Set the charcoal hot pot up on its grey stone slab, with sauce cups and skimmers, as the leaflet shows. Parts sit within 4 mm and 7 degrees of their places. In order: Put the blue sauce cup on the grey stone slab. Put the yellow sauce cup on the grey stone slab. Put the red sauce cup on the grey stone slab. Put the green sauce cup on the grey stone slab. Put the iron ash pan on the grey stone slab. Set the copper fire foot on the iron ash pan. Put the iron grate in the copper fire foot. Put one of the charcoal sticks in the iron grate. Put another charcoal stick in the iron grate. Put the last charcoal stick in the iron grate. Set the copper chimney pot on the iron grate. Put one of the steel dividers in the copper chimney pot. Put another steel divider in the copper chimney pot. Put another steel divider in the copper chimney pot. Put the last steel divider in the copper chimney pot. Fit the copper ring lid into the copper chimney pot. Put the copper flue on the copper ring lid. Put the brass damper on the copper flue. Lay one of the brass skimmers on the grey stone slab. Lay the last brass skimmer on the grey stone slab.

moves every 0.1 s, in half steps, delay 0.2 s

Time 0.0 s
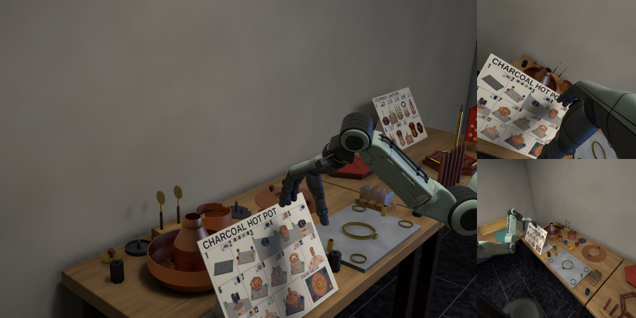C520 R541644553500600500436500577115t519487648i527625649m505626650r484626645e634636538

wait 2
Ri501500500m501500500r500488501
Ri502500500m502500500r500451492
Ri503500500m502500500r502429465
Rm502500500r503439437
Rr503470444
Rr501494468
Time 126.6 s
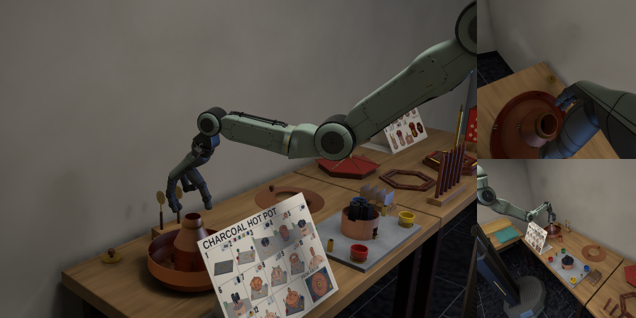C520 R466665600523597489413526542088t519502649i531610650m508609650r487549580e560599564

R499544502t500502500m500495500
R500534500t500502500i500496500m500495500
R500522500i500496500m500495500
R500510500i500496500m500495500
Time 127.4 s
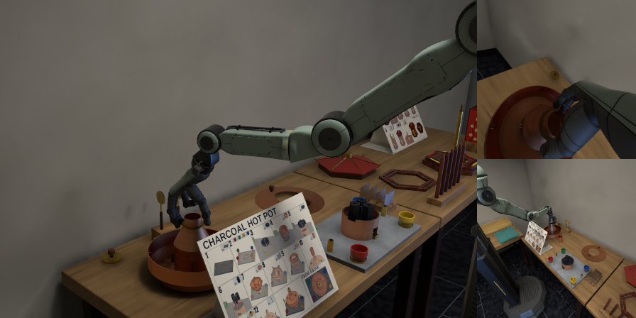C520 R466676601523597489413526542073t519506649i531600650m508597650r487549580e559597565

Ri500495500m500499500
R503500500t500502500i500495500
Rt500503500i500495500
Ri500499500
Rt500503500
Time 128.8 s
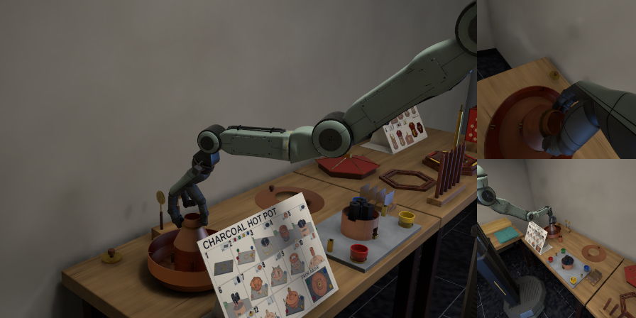C520 R466676601523597489413526542059t520518649i531595650m508596650r487549580e559598565

Rt500502499i500498499m500498499
Rt500507499i500495499m500495499r500500498
Rt500508499i499494500m500494499r500500497
Rt500509499i499494500m500493499r500500496
Rt500510499r500500497
Rt501511499i500494499m500493499r500501497
Rt501512498i500493499
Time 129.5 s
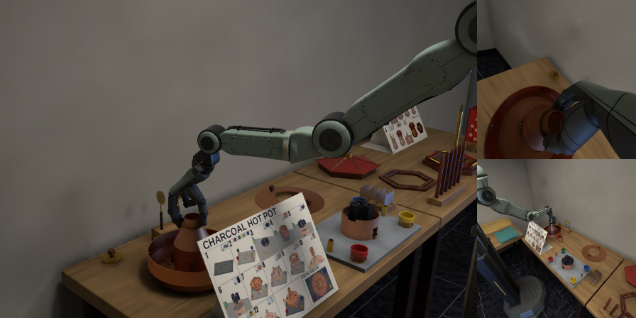C520 R466676601523597489413525542056t520519649i531594650m508595650r487549576e559598565

hold
Rt501514498i499493499m500492498r500500498
hold
Rt501516498i499492499m500490498r500500498
hold
Rt501518497i499491499r500501499
hold
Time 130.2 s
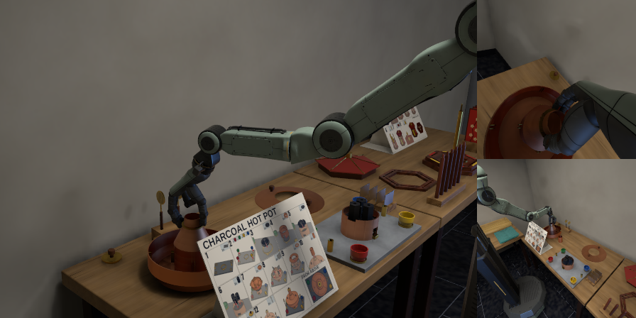C520 R466676601523597489413525543055t520520649i531594650m508595650r487550571e560598564

Rt501520497i499490499m499489498r500501498
hold
Rt502522496i499489498m499487497
hold
Rt502524495i499488498r500500499
hold
Rt502526495i499487498m500486497r500501498
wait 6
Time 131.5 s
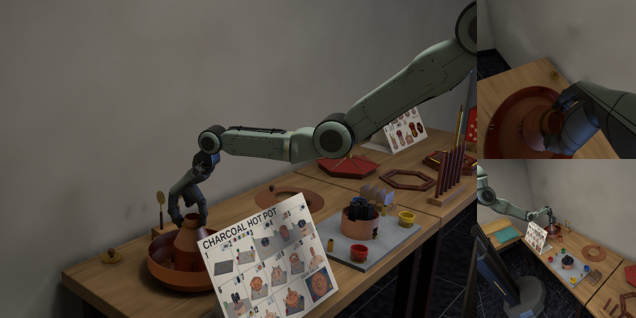C520 R466676601523597489413525543055t519520649i531593650m508595650r486552568e560598564

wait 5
R500498500
R500494500
R500488500
R500484500
R500476500
R500470500
R499466502
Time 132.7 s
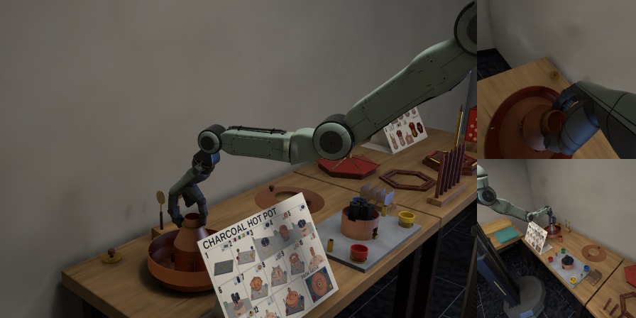C520 R467676601523597489413526542054t520521649i532594650m508595650r486552568e560599564

R497470500
R497468500
hold
Rt503525495i497485498
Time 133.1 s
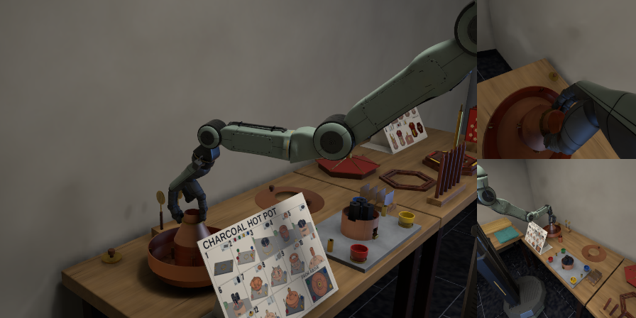C520 R466671601523597489413526543054t520521649i532594650m508594650r486552568e560599564

hold
hold
hold
R502486501
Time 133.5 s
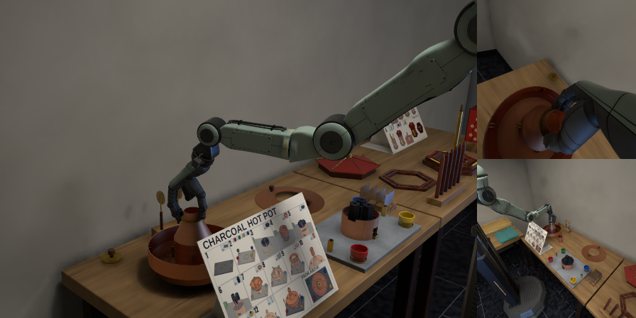C520 R466671601523597489413526542054t521522649i531595650m507594650r486552568e560599564

hold
R503486500
hold
R501488498498498499500t500524495
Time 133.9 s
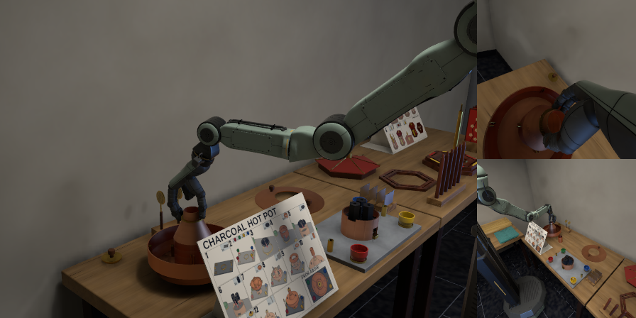C520 R466670601523597489413526542054t521522649i531595650m507594650r486552568e560599564

hold
R502480501500502500500
R503466502500506500500
R505446503500510500500
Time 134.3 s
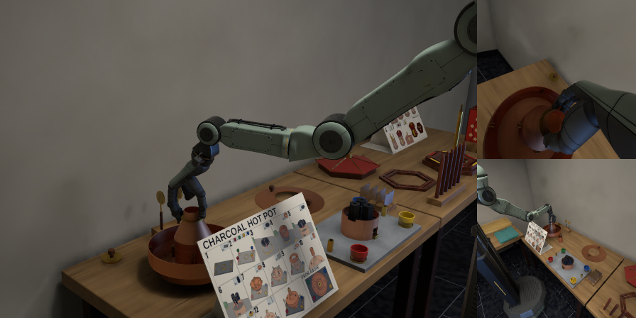C520 R466670601524596489413526542054t520522649i531595650m507595650r486552568e560599564

R509430504500514500500
R516416509500518500500
R526408519498522499500
R538406530498524499500
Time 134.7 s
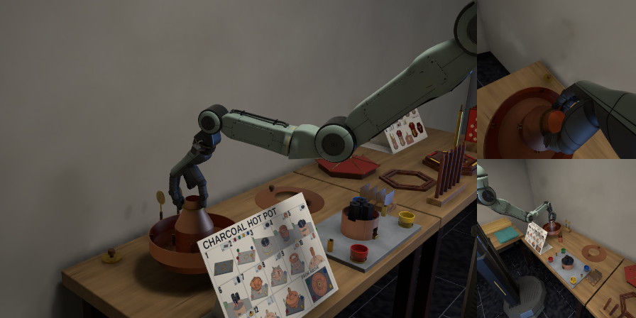C520 R468658602522597487418525551054t520522649i531595650m507594650r486552568e562601564

R551412539500524497500
R562426544498524496500
R572442551498524496500
R578458556498524496500
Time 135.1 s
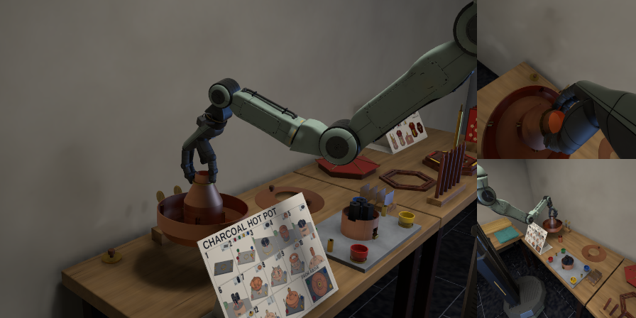C520 R480640611518597482430526567054t520522649i531595650m507594650r486552568e566603566

R580468560500524497500
R582478561500524497500
R583484559498524499500
R584490558497524498500
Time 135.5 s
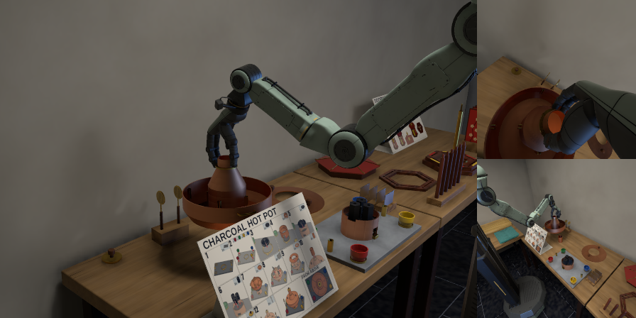C520 R497635624515597478444526579054t520522649i531595650m507595650r486552568e573607570

R585490556498524496500
R585490553500524497500
R585490553501524498500
R589490551500524497500
